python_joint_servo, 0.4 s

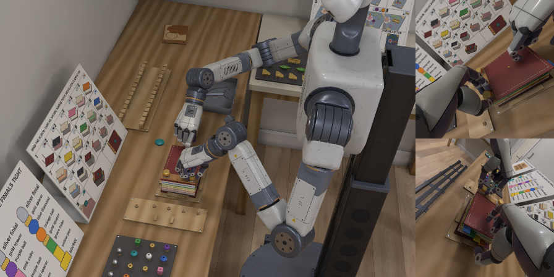R joints 37 36 -56 105 77 -58 -37, 449 -23 70, 1 18 -98, 9 98 18, 41, tips 15 8 117, 15 86 118, 6 43 74, -10 40 66, -21 39 60. L joints 3 15 -28 134 -4 -97 30, 415 124 90, 0 1 -100, -100 1 0, 13, tips 18 -33 124, 23 -61 124, 6 -61 124, -10 -40 64, -21 -40 57. Torso joints 735. Base. Camera 230 1342 1325, 9 -75 -66, -98 -17 6
right.servo_j([0.652, 0.625, -0.974, 1.840, 1.343, -1.006, -0.647])
right.gripper.move(0.041)
right.move_thumb(0.015, 0.008, 0.117)
right.move_index(0.015, 0.086, 0.118)
right.move_middle(0.006, 0.043, 0.074)
right.move_ring(-0.010, 0.040, 0.066)
right.move_little(-0.021, 0.039, 0.060)
left.servo_j([0.046, 0.266, -0.492, 2.335, -0.075, -1.686, 0.527])
left.gripper.move(0.013)
left.move_thumb(0.018, -0.033, 0.124)
left.move_index(0.023, -0.061, 0.124)
left.move_middle(0.006, -0.061, 0.124)
left.move_ring(-0.010, -0.040, 0.064)
left.move_little(-0.021, -0.040, 0.057)
torso.move(0.735)
base.move(0.000, 0.000, 0.000)

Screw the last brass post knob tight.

right.servo_j([0.653, 0.624, -0.974, 1.838, 1.342, -1.006, -0.647])
right.move_thumb(0.015, 0.009, 0.118)
left.servo_j([0.053, 0.311, -0.466, 2.338, 0.040, -1.638, 0.452])
left.gripper.move(0.000)
left.move_thumb(0.017, -0.054, 0.116)
left.move_index(0.022, -0.052, 0.121)
left.move_middle(0.006, -0.053, 0.121)
left.move_ring(-0.010, -0.040, 0.059)
left.move_little(-0.021, -0.040, 0.054)
